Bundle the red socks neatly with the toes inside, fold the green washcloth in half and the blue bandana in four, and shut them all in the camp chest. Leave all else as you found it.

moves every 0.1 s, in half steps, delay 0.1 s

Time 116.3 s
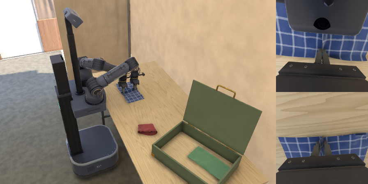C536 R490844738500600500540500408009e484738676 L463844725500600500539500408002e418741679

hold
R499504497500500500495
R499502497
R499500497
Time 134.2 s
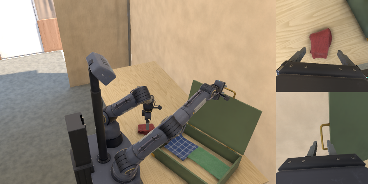C536 R629718561565541564471591471034e535709470 L515824599500600500496500400110e501714542

hold
hold
L499514504501502498500
L500532506501504498500
L497546508500504500500
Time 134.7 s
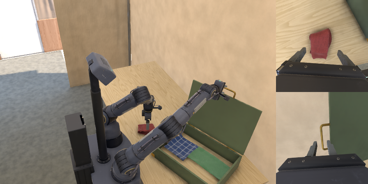C536 R629718561565541564471591471034e535709470 L515825599500600500496500400110e501714542

L500552506500504500500
L499554504
L497550501500502500500
L497544501
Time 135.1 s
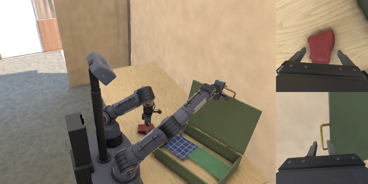C536 R629718561565541564471591471034e535709470 L515836600500600500493500400110e508719548

L498536499501500498484
L498520499
L496506501500500500468
hold
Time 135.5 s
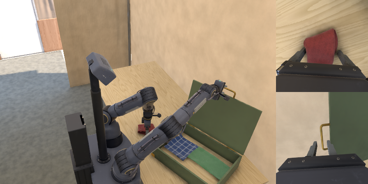C536 R629718561565541564471591471034e535709470 L515844600500600500493500400110e512723553

L496498501500500500460
L496498501500500500463
L496500501500500500490
L496500501500500500490
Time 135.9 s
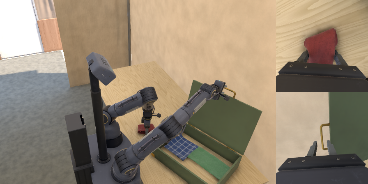C536 R629718561565541564471591471034e535709470 L514844600500600500493500400070e512723553

L494500500500500500490
L494498500500500500490
L494498500500500500490
L496498501500500500490
